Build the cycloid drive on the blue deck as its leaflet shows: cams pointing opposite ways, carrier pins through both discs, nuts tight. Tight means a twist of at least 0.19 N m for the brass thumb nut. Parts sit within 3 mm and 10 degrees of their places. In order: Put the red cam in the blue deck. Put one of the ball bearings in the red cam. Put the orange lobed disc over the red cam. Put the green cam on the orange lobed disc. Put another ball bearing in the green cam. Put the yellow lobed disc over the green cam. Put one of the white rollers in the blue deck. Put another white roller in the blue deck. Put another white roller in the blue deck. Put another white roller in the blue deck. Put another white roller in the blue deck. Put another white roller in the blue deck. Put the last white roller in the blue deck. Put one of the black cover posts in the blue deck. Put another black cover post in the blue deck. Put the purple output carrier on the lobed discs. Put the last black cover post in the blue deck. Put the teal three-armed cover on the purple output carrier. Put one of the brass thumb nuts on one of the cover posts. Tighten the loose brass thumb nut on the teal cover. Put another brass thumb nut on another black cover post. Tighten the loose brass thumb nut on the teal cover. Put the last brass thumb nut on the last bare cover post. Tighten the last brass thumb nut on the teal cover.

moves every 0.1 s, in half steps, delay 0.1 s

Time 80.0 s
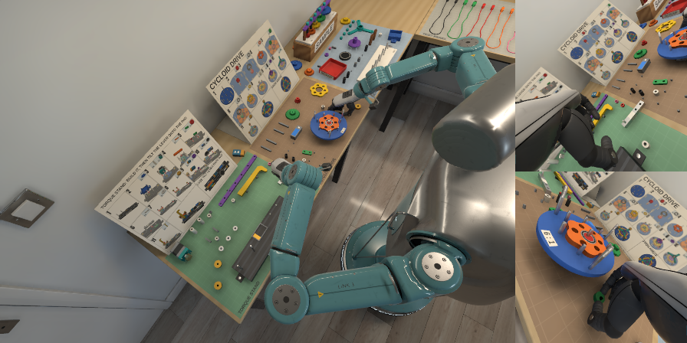C561 R558730442500600500402500522006t518531606i518561607m506544568e653670446 L496698352500600500563500422022t517479607i517428608m506457575e495660262

Ri501496499m500500497
Rm500500497
hold
Rm500501498
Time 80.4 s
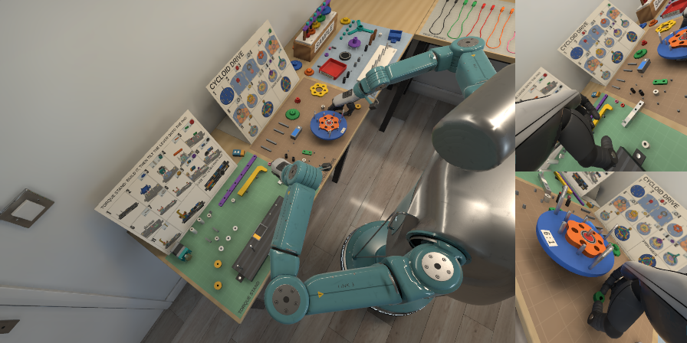C561 R558730442500600500402500522006t518531606i519561607m506544564e653670446 L496698352500600500563500422022t517479607i517428608m506457575e495660262

hold
hold
R500492498
R500478498
R498456500
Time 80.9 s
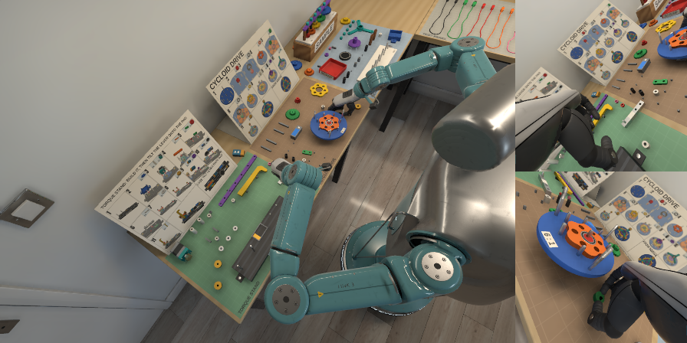C561 R558728442500600500402500522006t518531606i519561608m506545563e654670447 L496698352500600500563500422022t517479607i517428608m506457575e495660262

R500442500t499500499i500498499m500500501
R500434500m500500502
R498432498m500499503
R490430489m500499503
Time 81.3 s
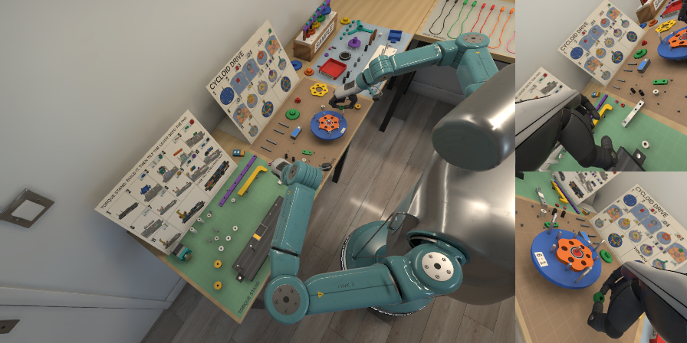C561 R558715442500600500402500522007t517531606i518561608m506544565e654666447 L496698352500600500563500422022t517479607i517428608m506457575e495660262

R483432478500498500500
R468446458500496500500
R455464442500496500500
R446486431500494500500e426504509
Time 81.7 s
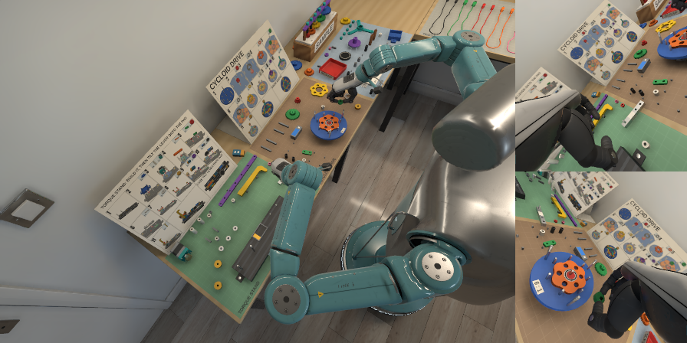C561 R552704434500600500402500520006t517531606i518561608m506544567e646666449 L496698352500600500563500422022t517479607i517428608m506457575e495660262

R446502431500494500500e422510503
R458524445
R473540464500498500500
R487540482
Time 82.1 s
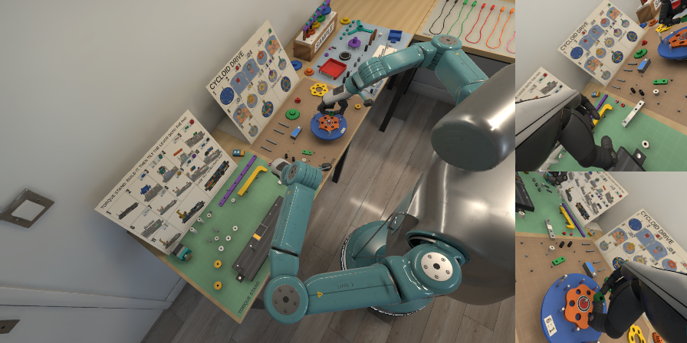C561 R543708422500600500401500517006t517531606i518561608m506544567e633669449 L496698352500600500563500422022t517479607i517428608m506457575e495660262

R495530493
R500518498
hold
hold
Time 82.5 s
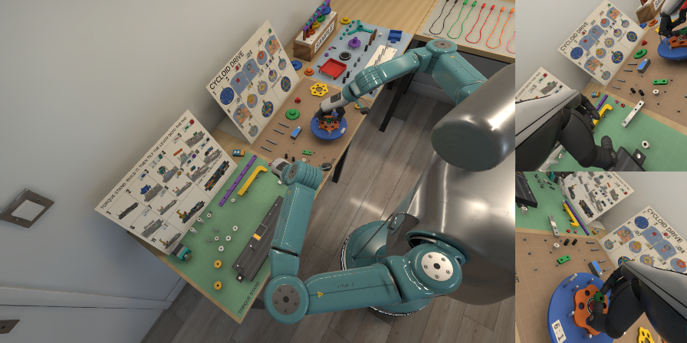C561 R542712421500600500401500517006t517531606i518561608m506544567e632671448 L496698352500600500563500422022t517479607i517428608m506457575e495660262

hold
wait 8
R500500502500502502500
R501502504499504506500
R500504502499504508500
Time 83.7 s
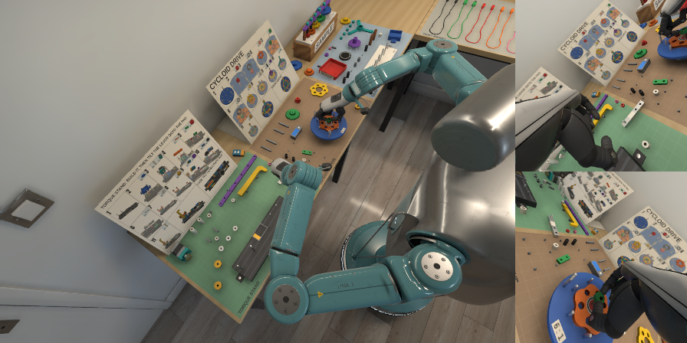C561 R542712422498600500402498518006t517531606i518561608m506544567e634671448 L496698352500600500563500422022t517479607i517428608m506457575e495660262

R500506502
hold
R500504500
hold
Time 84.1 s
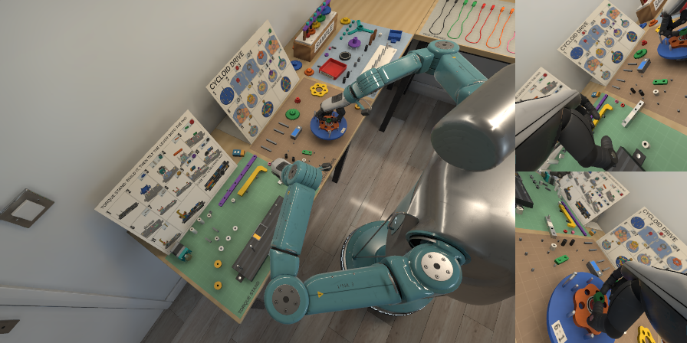C561 R542713422496600500402496519006t517531606i518561608m506544567e635672448 L496698352500600500563500422022t517479607i517428608m506457575e495660262

R502504500
R500504500
R500506500
R500508500
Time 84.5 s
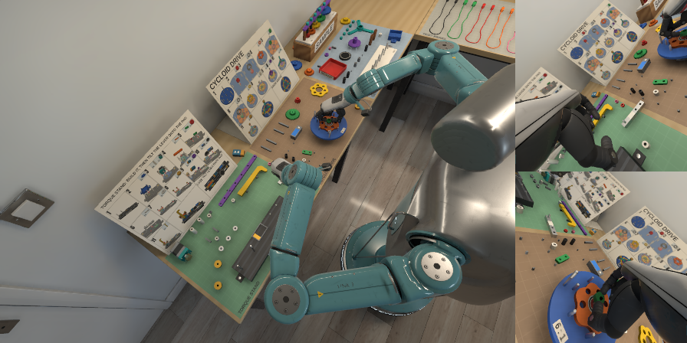C561 R542714422496600500402496519006t517531606i518561608m506544567e635672448 L496698352500600500563500422022t517479607i517428608m506457575e495660262

R500510500
R500508500
R500508500
R500506500
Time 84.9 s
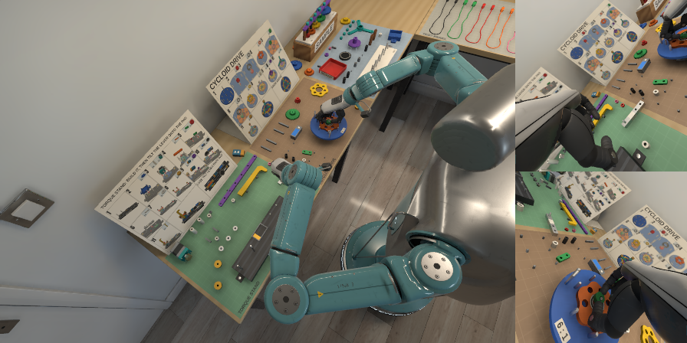C561 R542716422496600500402496519006t517531606i518561608m506544567e635673448 L496698352500600500563500422022t517479607i517428608m506457575e495660262

hold
hold
hold
Ri500499499
Ri500499500
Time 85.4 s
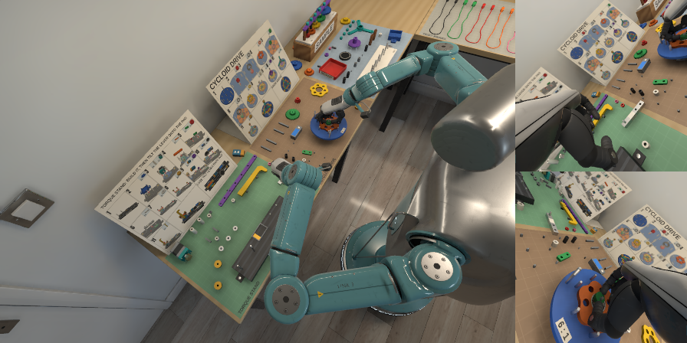C561 R542716422496600500402496519006t517531606i518561608m506544567e635673448 L496698352500600500563500422022t517479607i517428608m506457575e495660262

Rt500499500i500501500
Rt500498500i500502500
Rt500497500i500503500
Rt500496500i500503500
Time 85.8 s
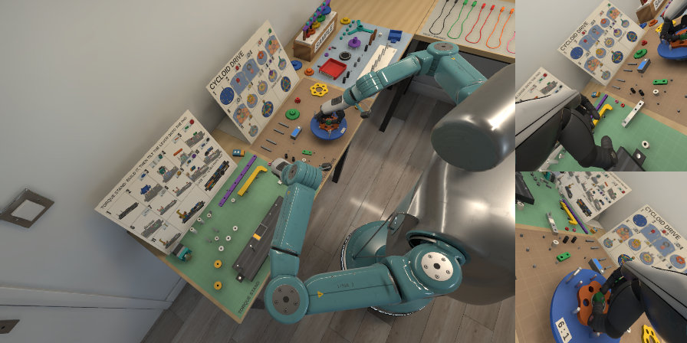C561 R542716422496600500402496519009t517529606i518563608m506544567e635673448 L496698352500600500563500422022t517479607i517428608m506457575e495660262

Rt500498500i500504500m500500502
Rm500500504
Rm500500504
Rm500500503
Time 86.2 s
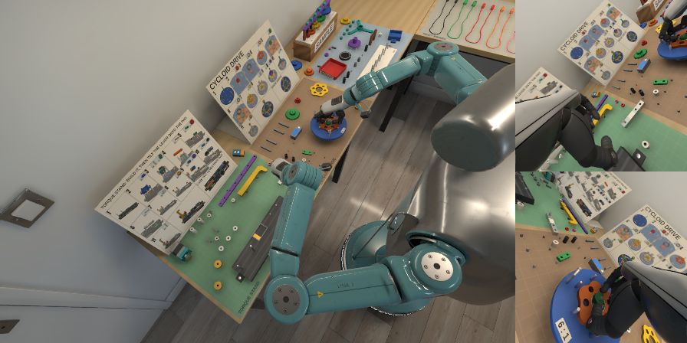C561 R542716422496600500402496519013t517527606i518567608m506544570e635673448 L496698352500600500563500422022t517479607i517428608m506457575e495660262

hold
hold
R500488500m500500501
R500472502i499500500m500500502
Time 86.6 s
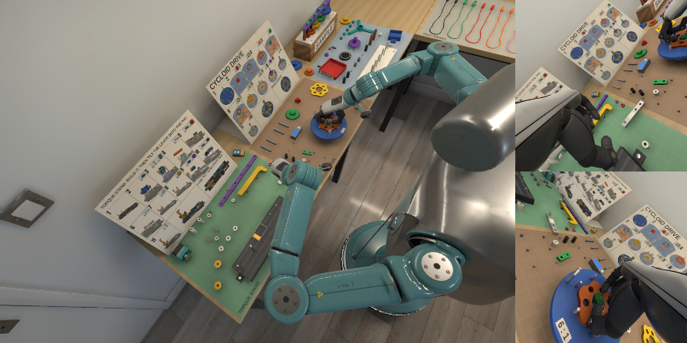C561 R542715422496600500402496519013t517527606i518567608m506544572e635673448 L496698352500600500563500422022t517479607i517428608m506457575e495660262

R505452507
R510442517t499497501i499503500
R526450543500498498500t499491502i499508500
R540468569500496498500
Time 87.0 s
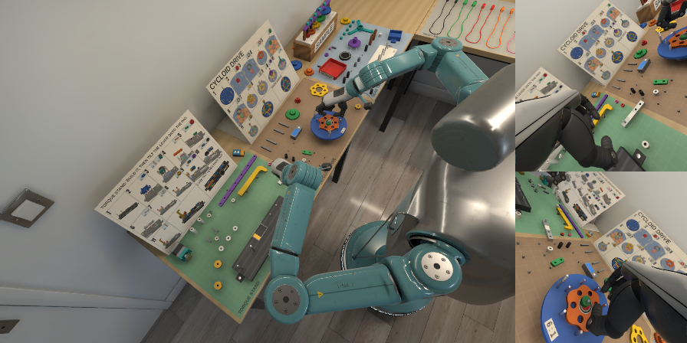C561 R545705426496600500402496518018t517524607i517571608m506544574e638668449 L496698352500600500563500422022t517479607i517428608m506457575e495660262

R551484586500496498500t499495500
R554494591500496498500m500500501
R554498595500496498500t500500499
R556502595501496496500
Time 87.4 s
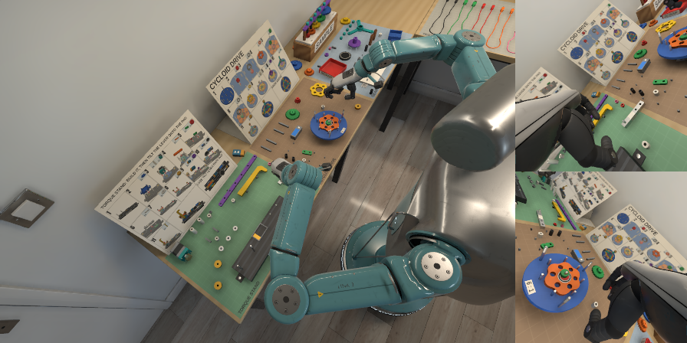C561 R556703445497600500401498515026t516519607i516575608m506543574e653664447 L496698352500600500563500422022t517479607i517428608m506457575e495660262

R556502595501496496500
R554506591500494498500
R548522582500496498500
R540538567502498498500
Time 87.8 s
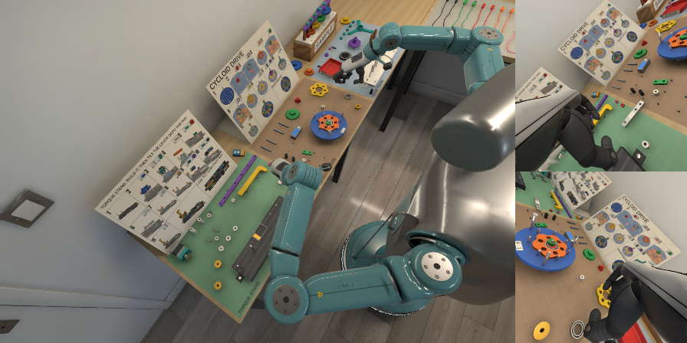C561 R567705464499600500401499512026t516519607i516575608m506544575e661662445 L496698352500600500563500422022t517479607i517428608m506457575e495660262

R524556541502498498500
R510564517
R503556504
R500538500
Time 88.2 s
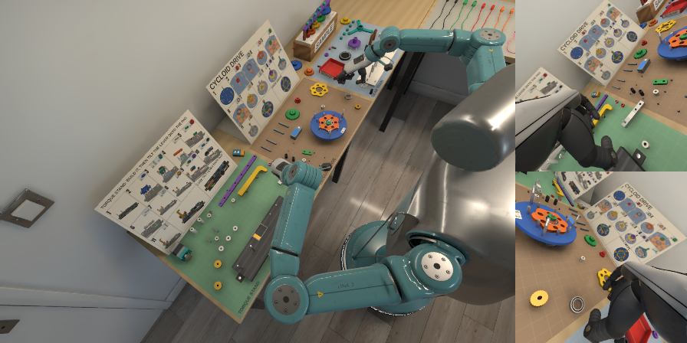C561 R571717469500600500401500511026t516519607i516575608m506544575e662664445 L496698352500600500563500422022t517479607i517428608m506457575e495660262

R498520500e500498500
Re500496500
R500500500
hold
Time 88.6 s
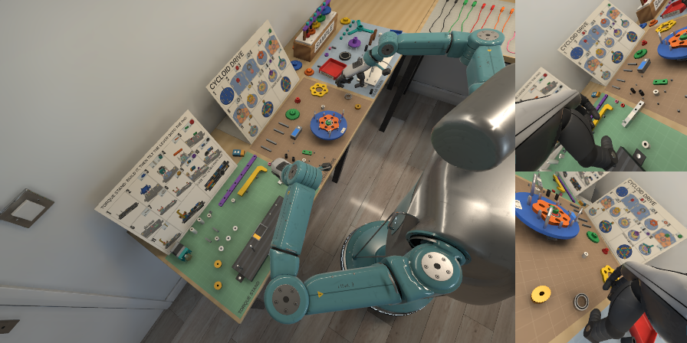C561 R571719469500600500401500511026t516519607i516575608m506544575e662664445 L496698352500600500563500422022t517479607i517428608m506457575e495660262

hold
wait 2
R499506496
R499516490
R500530486498500500500
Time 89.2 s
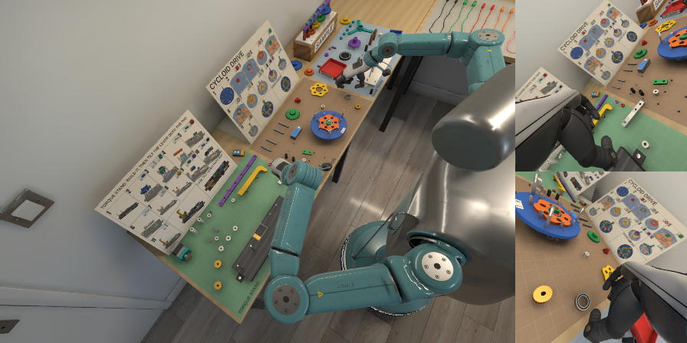C561 R571721468500600500401500511026t516519607i516575608m506544575e662664445 L496698352500600500563500422022t517479607i517428608m506457575e495660262

R500538484
R500536488
R499530492
R500524498
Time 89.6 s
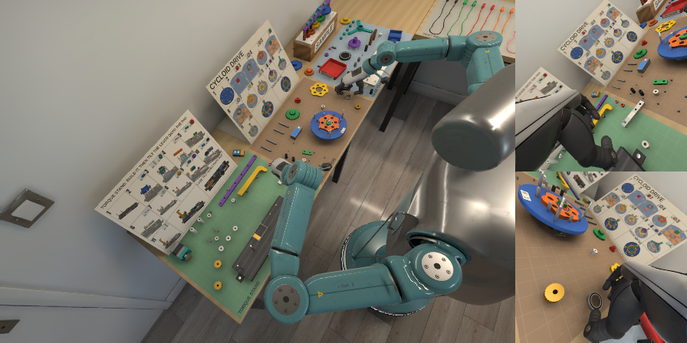C561 R571728466500600500401500511026t516519607i516575608m506544575e662666445 L496698352500600500563500422022t517479607i517428608m506457575e495660262

R500518500
R500510500
hold
hold
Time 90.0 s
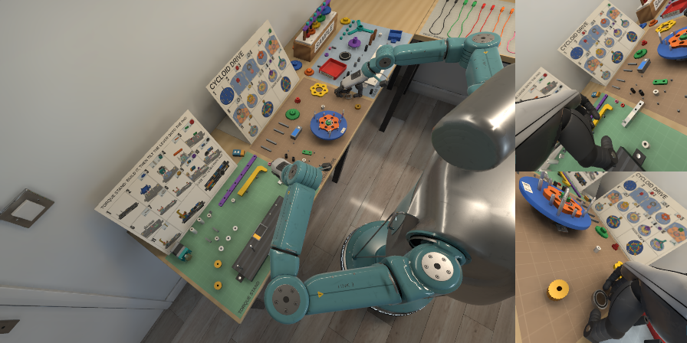C561 R570730466500600500401500511026t516519607i516575608m506544575e662666445 L496698352500600500563500422022t517479607i517428608m506457575e495660262

Rt500505500i500495500
hold
Ri501495500
Ri501495500
Ri500495501
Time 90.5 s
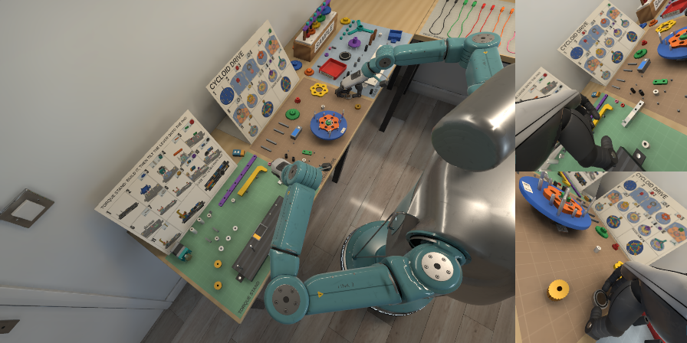C561 R570730466500600500401500511018t516523607i517569607m506544575e662666445 L496698352500600500563500422022t517479607i517428608m506457575e495660262

Rt501502500
Rt500500499i500500499
Rt500502498i500498498m500500498
Rt500504498i501496498m500500497
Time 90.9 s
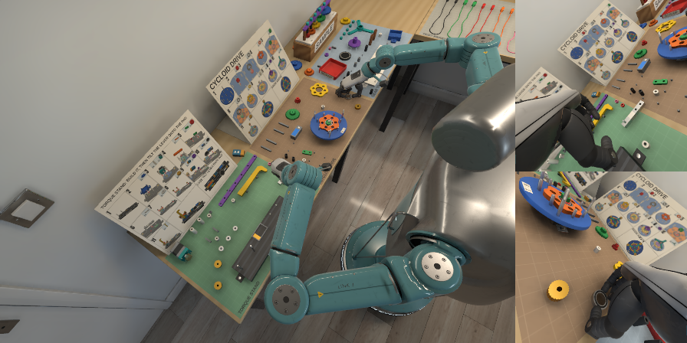C561 R571730466500600500401500511017t517523606i517568607m506544574e662666445 L496698352500600500563500422022t517479607i517428608m506457575e495660262

Rm500500497
Rt500505500i501494499m500500497
Rt500505499m500500497
Ri501494498m500500497
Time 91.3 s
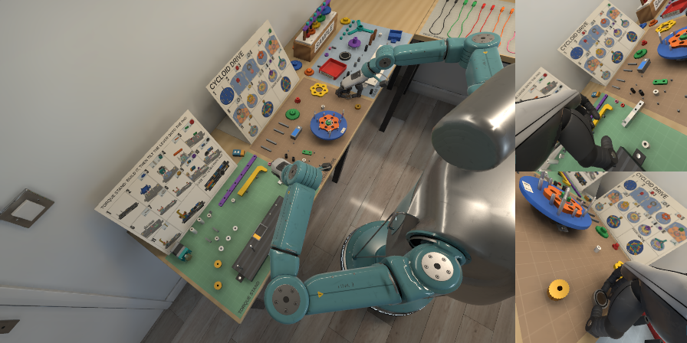C561 R571730466500600500401500511015t517525607i517567607m506544570e662666445 L496698352500600500563500422022t517479607i517428608m506457575e495660262

Ri501494498m500500497
Rm500500497
R500500500
R500490500m500500497
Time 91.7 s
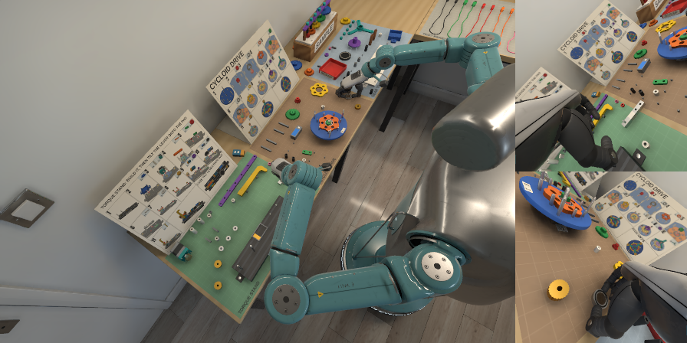C561 R571730466500600500401500511015t517525607i518567608m506544567e662666445 L496698352500600500563500422022t517479607i517428608m506457575e495660262

R500476500
R500454500
R500438500m500501498
R500430500
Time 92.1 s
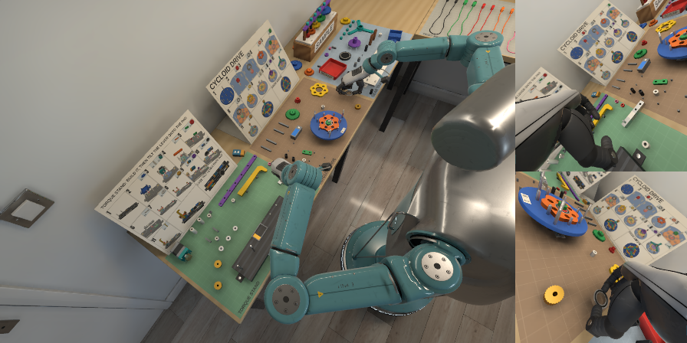C561 R571722466500600500401500511015t517525607i517567608m506544564e663664445 L496698352500600500563500422022t517479607i517428608m506457575e495660262

R497430494
R489428481
R479432467
R466450446
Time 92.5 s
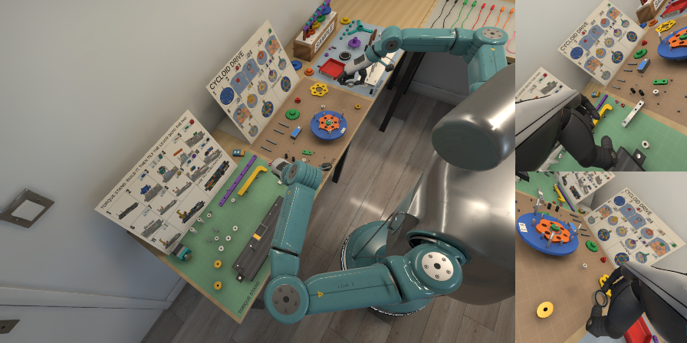C561 R568707462500600500401500511015t517525607i517567608m506545563e662662445 L496698352500600500563500422022t517479607i517428608m506457575e495660262

R453470428e467502511
R446486417e455506512
R443496411e447508514
R444500409
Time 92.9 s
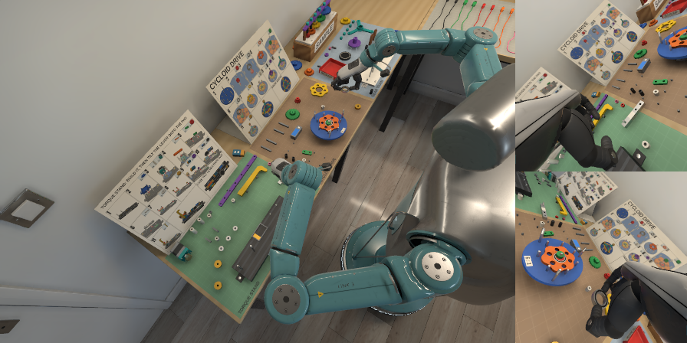C561 R558703445500600500401500511015t517525607i518567608m506545563e653663447 L496698352500600500563500422022t517479607i517428608m506457575e495660262

R445500411
R445504413
R448510419
R458524435
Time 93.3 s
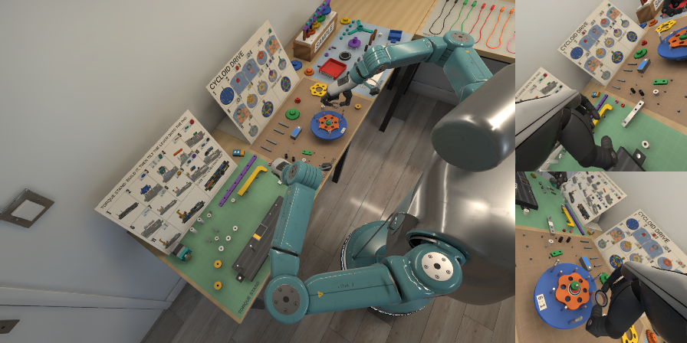C561 R546704427500600500401500511015t517525607i518567608m506545563e638667449 L496698352500600500563500422022t517479607i517428608m506457575e495660262

R473538453500500502500
R486540476
R495532493
R500518500500500500500
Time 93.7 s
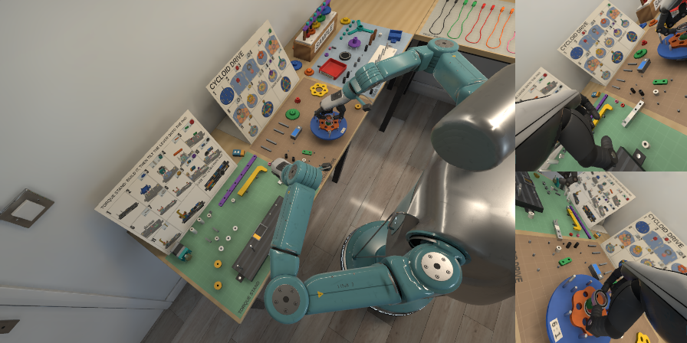C561 R542711421499600500401499511015t517525607i518567608m506545563e633671448 L496698352500600500563500422022t517479607i517428608m506457575e495660262

hold
hold
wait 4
R500502500
R500506500
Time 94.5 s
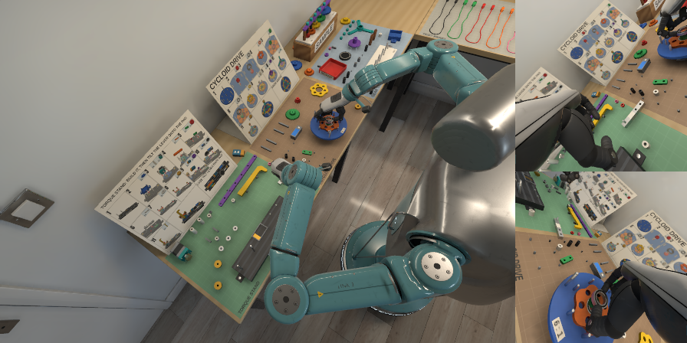C561 R542712421500600500401500511015t517525607i518567608m506545563e633671448 L496698352500600500563500422022t517479607i517428608m506457575e495660262

R500508500500500502500
R500510500
R500510500
R500508500
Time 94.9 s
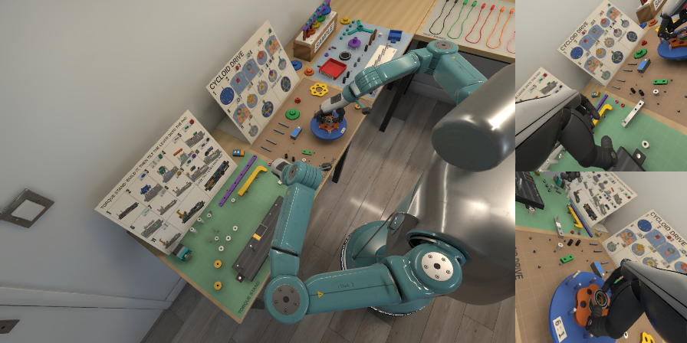C561 R542714421499600500401499511015t517525607i518567608m506545563e634672448 L496698352500600500563500422022t517479607i517428608m506457575e495660262

R500504500
R500502500
R500502500
R500504500
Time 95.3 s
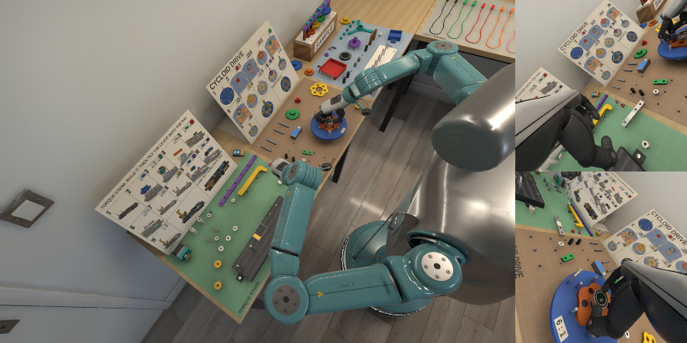C561 R542715421499600500401499511015t517525607i518567608m506545563e634673448 L496698352500600500563500422022t517479607i517428608m506457575e495660262

R500506500
R500508500
R500508500
hold
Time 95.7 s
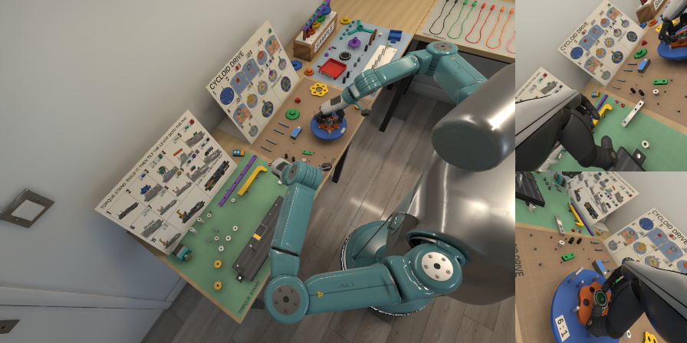C561 R542716421499600500401499511015t517525607i518567608m506545563e634673448 L496698352500600500563500422022t517479607i517428608m506457575e495660262

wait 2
Rt500502499i501496498
Rt499500500i500499500
Rt500499500i500501500
Rt500498500i500502500
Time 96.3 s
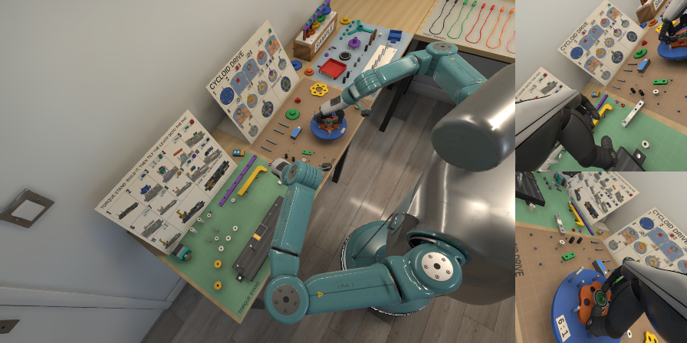C561 R542716421499600500401499511016t517525607i517568608m506545563e634673448 L496698352500600500563500422022t517479607i517428608m506457575e495660262

Rt500497500
Rt499496501i499502500
Rt499496500i500503500
Ri500502500
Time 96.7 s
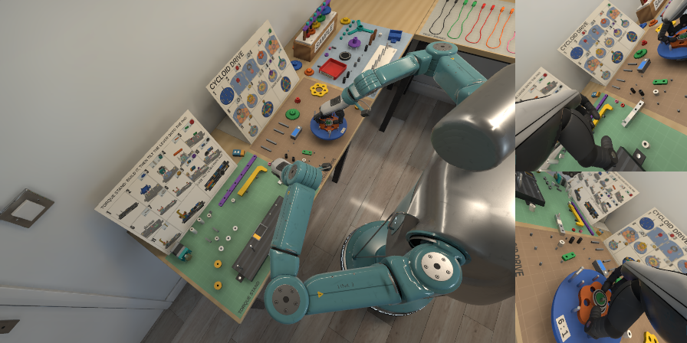C561 R542716421499600500401499511021t517522607i517570608m506545563e634673448 L496698352500600500563500422022t517479607i517428608m506457575e495660262

Rt499498499
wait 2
Rt499499500
hold
Rt499500500
hold
R500498500t499501500
R500488500
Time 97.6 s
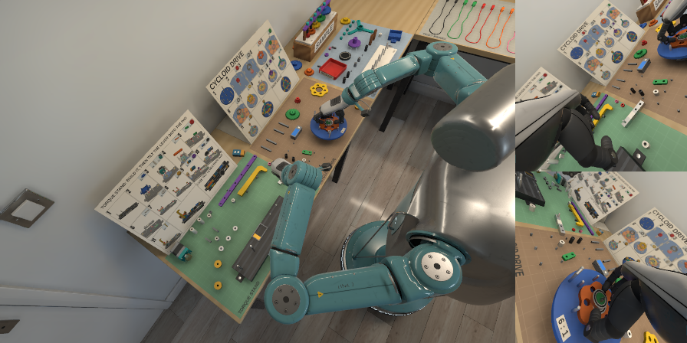C561 R542716421499600500401499511024t517519606i517572608m506545563e634673448 L496698352500600500563500422022t517479607i517428608m506457575e495660262

R500472500e496484503
R500452500t500501500m500500502e495474505
R500440500i499501500m500499506
R500446500
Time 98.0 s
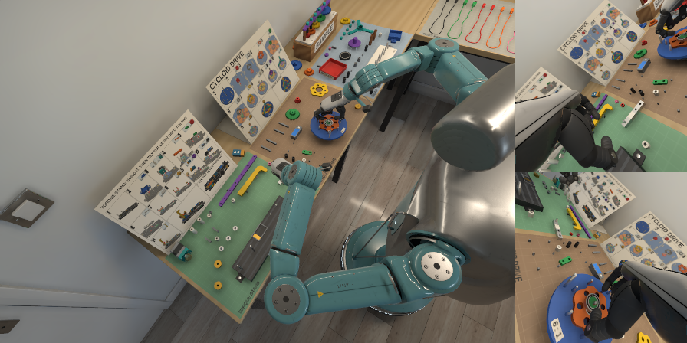C561 R542707421498600500401498511022t516521606i517572608m506544565e633669449 L496698352500600500563500422022t517479607i517428608m506457575e495660262

R500462500m500500506
R498480500m500500506
R500494500
hold
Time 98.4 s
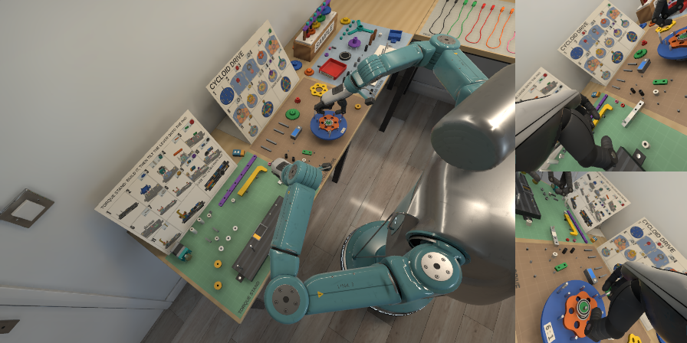C561 R542702421499600500401499511022t516521606i516573608m506544573e632667449 L496698352500600500563500422022t517479607i517428608m506457575e495660262

R500500500
Rm500500501
Rt501500501i500501502
Rt501496509i498507510
Rt503484516i498520516
Rt501474515i499526513
Rt498472508i501520506
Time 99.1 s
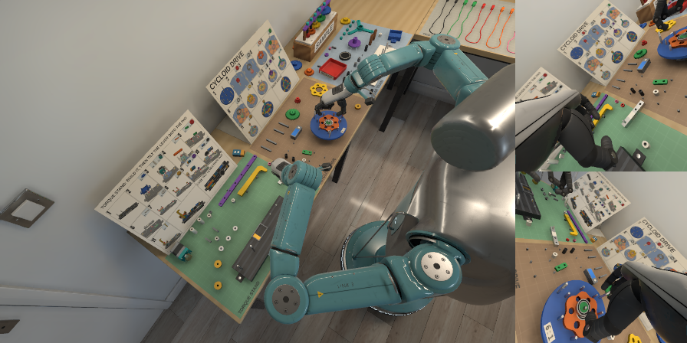C561 R542702421499600500401499511047t519506622i514593624m506544574e632667449 L496698352500600500563500422022t517479607i517428608m506457575e495660262

hold
Ri501505499
hold
hold
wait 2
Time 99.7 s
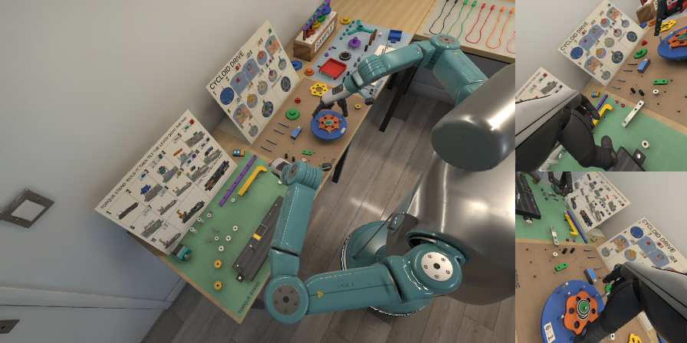C561 R542702421499600500401499511071t516488623i516605624m506544574e632667449 L496698352500600500563500422022t517479607i517428608m506457575e495660262

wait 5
R500490502
R499480510500502500500t500504502i500498501
R499480538500506500500t500507502
R500486569500510498500t500511503i500494502m500500498
R499492591500514498500t500501500i500497501m499500500
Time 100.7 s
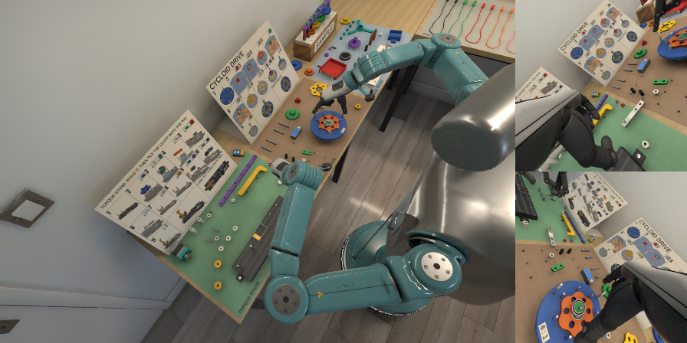C561 R542699426499600500401499514066t516492624i516603625m506544574e634666449 L496698352500600500563500422022t517479607i517428608m506457575e495660262

R498498601500516500500
R497500607500516500500t499496499m500500501
R497500607500516500500
R497500607500516500500e500492500
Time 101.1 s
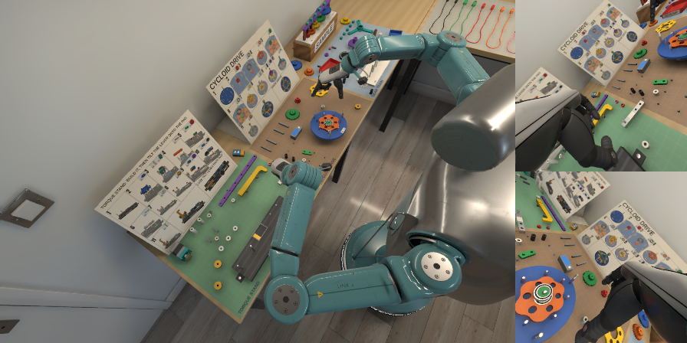C561 R542698448500600499403500525065t515492624i516601625m506544574e636665449 L496698352500600500563500422022t517479607i517428608m506457575e495660262

R499502607502516500500
R499502605502516500500
R498508599502514500500
R498522587502512500500
